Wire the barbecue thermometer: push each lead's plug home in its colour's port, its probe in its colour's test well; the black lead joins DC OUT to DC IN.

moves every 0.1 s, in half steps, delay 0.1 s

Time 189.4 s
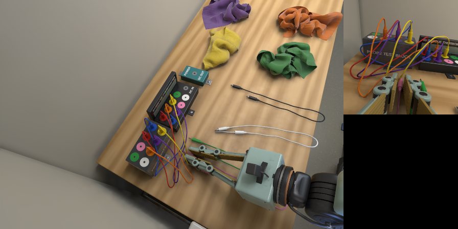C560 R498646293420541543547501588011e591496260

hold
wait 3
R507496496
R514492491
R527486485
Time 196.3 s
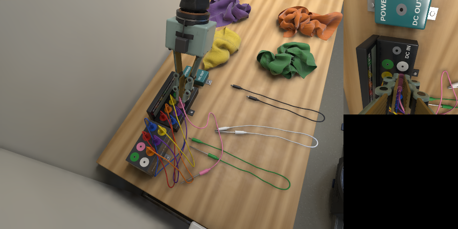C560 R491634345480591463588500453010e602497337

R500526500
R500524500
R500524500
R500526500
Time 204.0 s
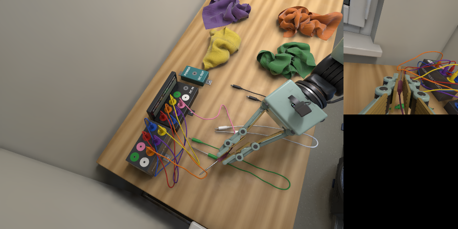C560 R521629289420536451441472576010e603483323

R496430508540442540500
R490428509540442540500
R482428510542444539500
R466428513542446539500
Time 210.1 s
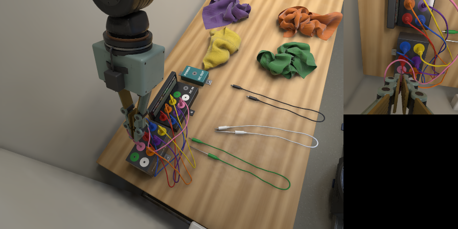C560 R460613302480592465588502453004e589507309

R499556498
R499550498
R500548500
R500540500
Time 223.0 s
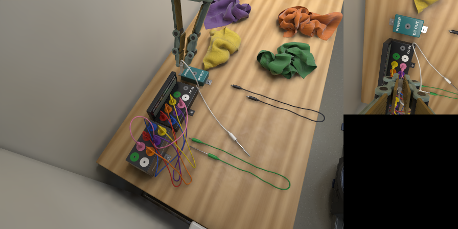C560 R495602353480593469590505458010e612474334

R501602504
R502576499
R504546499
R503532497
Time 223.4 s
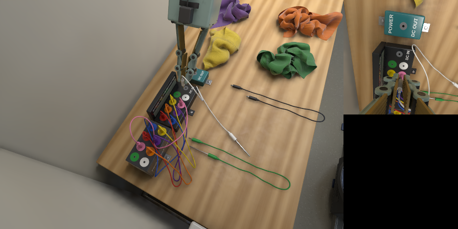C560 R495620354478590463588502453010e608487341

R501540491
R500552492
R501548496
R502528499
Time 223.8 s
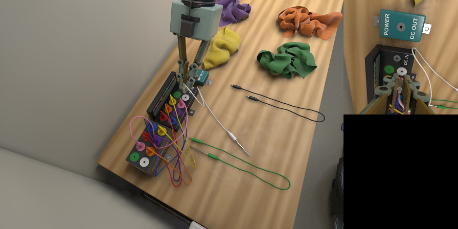C560 R495629352479591464588502453010e606491340

R502508499
hold
hold
R500500500
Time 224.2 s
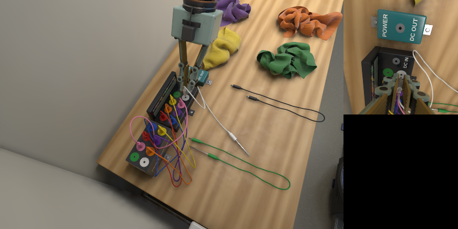C560 R495631352478591464588503453010e605492341

hold
hold
R501504502
R501508502
R501514502
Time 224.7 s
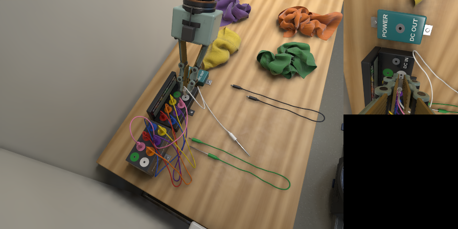C560 R495631352479591464588502453010e605493341

R500516500
R500516500
R500512500
hold
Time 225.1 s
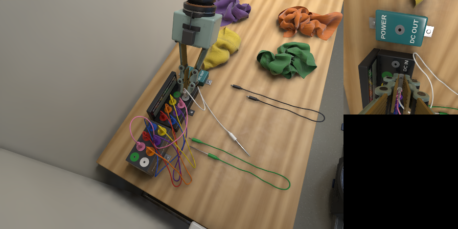C560 R495634353478591464588502453010e604495341

R500504500502500499500
hold
hold
R500508500
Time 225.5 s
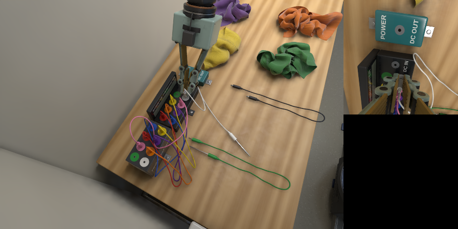C560 R495635352479591465588503453010e604495341

R500514500
R500522500
R500526500
R500524500
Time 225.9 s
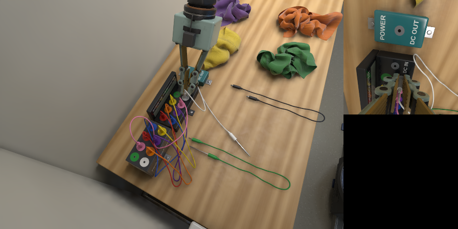C560 R495637353478591464588503453010e604496341

R500522500
hold
R500524500
hold
hold
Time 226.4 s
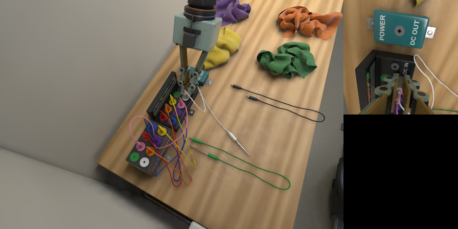C560 R495637353478590463588503453010e604497342

hold
R500510500
R500502500504500499510
R500500500504500499506
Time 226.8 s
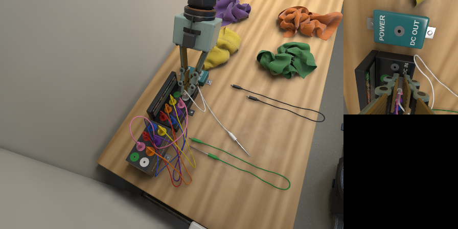C560 R495637353478591464588503453010e604497342

hold
hold
hold
hold
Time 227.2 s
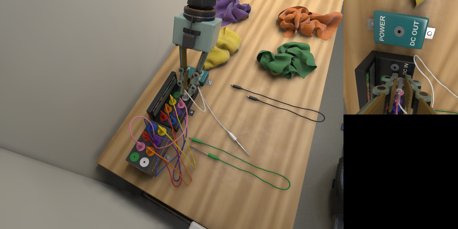C560 R495637353479591465588503453017e604496341

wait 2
R501488504
R505472509
R512442517498502501500
R516420524497506497500
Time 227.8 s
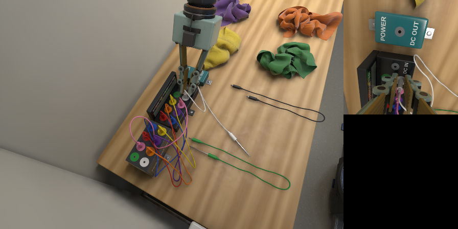C560 R496635353478591465588503453017e605494341

R517424520488524487500
R514446510478544477500
R513474500471554469500
R515482489468556464509
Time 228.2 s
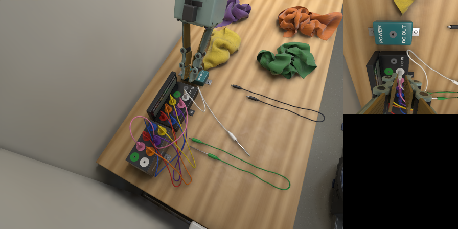C560 R499620357479590462579492439017e609487344

R523492474467554460500
R532498461467550456500
R539498452469548453500
R543498449470546451500
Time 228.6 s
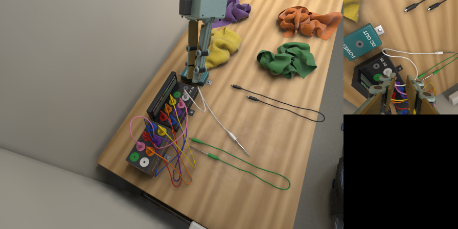C560 R504617352486585450542459419026e609491347

R545496444471546446500
R545496442472544444500
R543496443471540442500
R542496445473538441500
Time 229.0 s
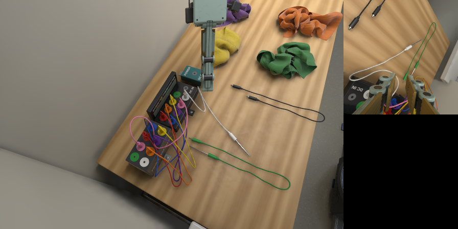C560 R513616341496578437493437423026e608493347

R540498446476536438500
R539494444478534436500
R536502447479530433500
R534510449481528433500
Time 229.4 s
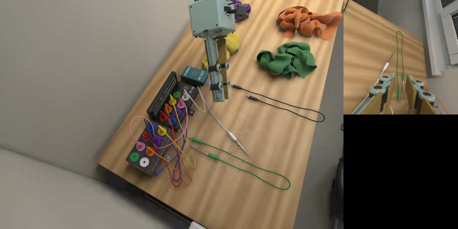C560 R522615329507566425445440442026e606499347

R526522456483526432500
R520534464485526431500
R507552477489524432500
R502562485491520438500
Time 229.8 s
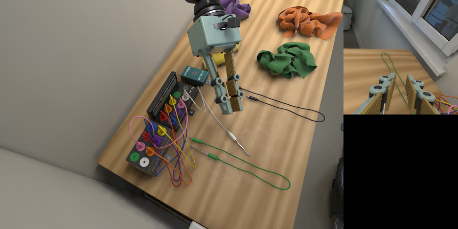C560 R527619320519551416412471462026e601512347

R502580485493512458500
R507592483494506481500
R508572485496504495500
R506544492
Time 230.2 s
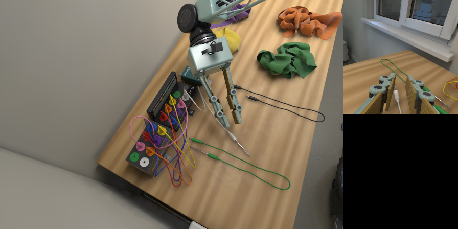C560 R528634317526541413404500471026e596536348

R503516497
hold
hold
R500500500
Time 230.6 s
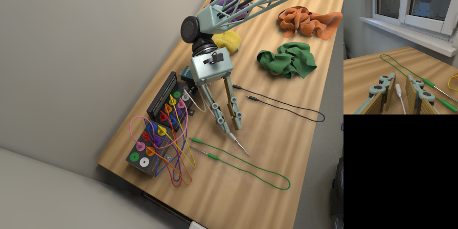C560 R529640316525540412404500472026e596540348

R499502498
R503508491502498499500
R506514486502496499500
R505520484
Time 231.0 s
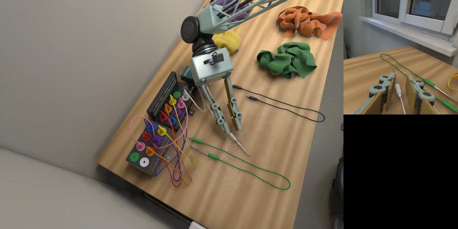C560 R529640315526541412404500472026e596539347

R504524486
R503522491
R501518496
R499510498
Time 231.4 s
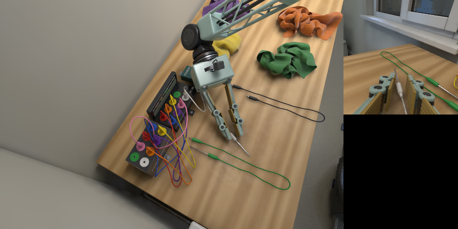C560 R530645312527541413404500471026e595542346

R500504500
hold
R500500500500500500475
hold
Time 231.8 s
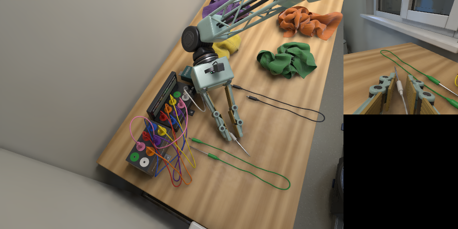C560 R530646312527541413404500471025e594543346

hold
hold
hold
hold
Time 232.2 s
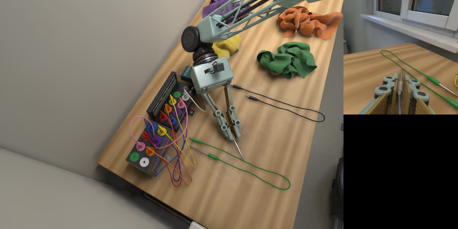C560 R530646312527541413404500471010e594543346

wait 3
R500488500
R500472500
R501434502
R498402501503496501500
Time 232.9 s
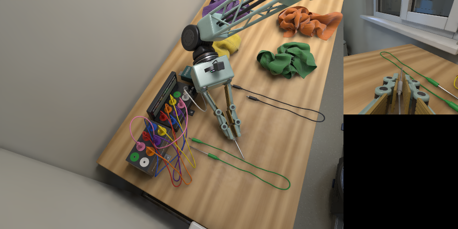C560 R530644312527540413404500471010e595540346

R500380500502490508500
R499376498503480518500
R499378498503464535500
R498388494504450547500
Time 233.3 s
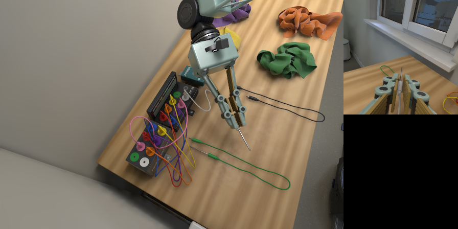C560 R530621312528544415406494465010e597520343

R493402492504444553500
R484412488505444555500
R459426483505446555500
R432440475505446557500
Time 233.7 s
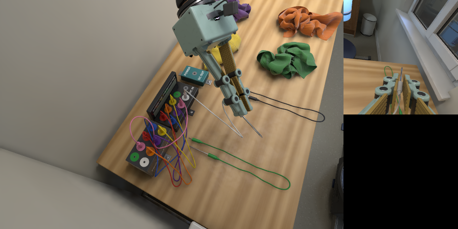C560 R528599311538560429434464435010e598502332

R406456467505446557500
R394470462505446557500
R387484460505448557500
R386494462503450558500
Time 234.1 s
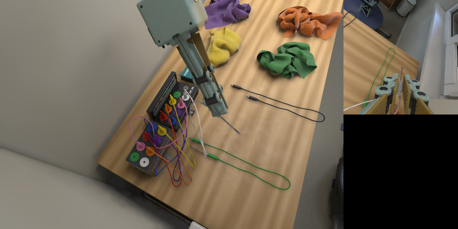C560 R511589305535577447483449415010e593502319

R386500462502450560500
R384504465503450562500
R384504465503450562500
R385504467505450561500
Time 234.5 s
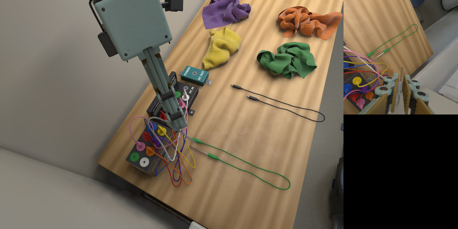C560 R488588297519590460537456418010e588512308

R397506471505452561500
R416508480504454560500
R443516491503458556500
R467536496502466547500
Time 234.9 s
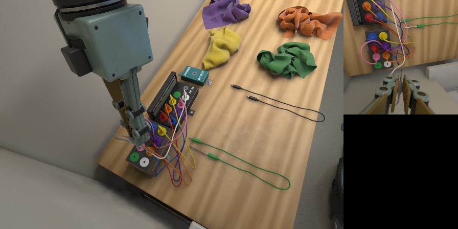C560 R468589290496593464578480440010e588509302

R487566500503482530500
R498586501
R500580500
R501546502
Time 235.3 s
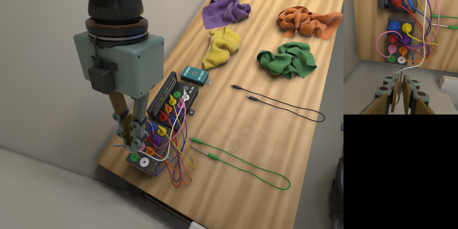C560 R464601290482591464589499454010e592496302

R501516502
R500508500500500500500
hold
hold
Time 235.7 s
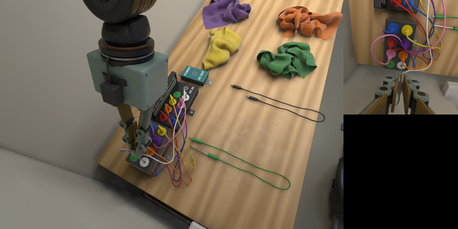C560 R464608290482591464589500454010e591498302

hold
hold
R501502502503500501500
R501504504504500505500
R501508502
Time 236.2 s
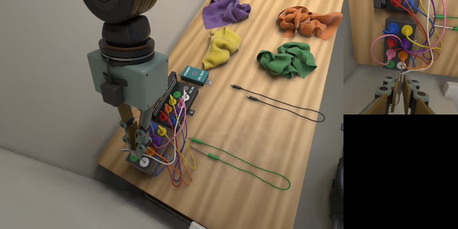C560 R464608290481591464589500454010e591497302

R500508500
R498510501502500499500
R500510500
hold
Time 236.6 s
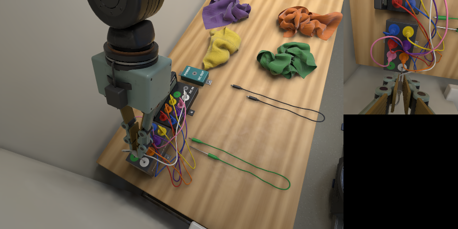C560 R464610290480592465589502454010e592496302

hold
hold
R500500500
R500504500
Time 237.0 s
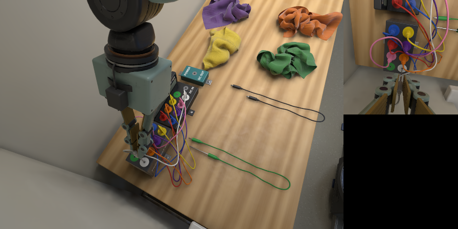C560 R464610290480592466589502454010e592496302

R500516500
R500530500500500500510
R500526500500500500507
hold
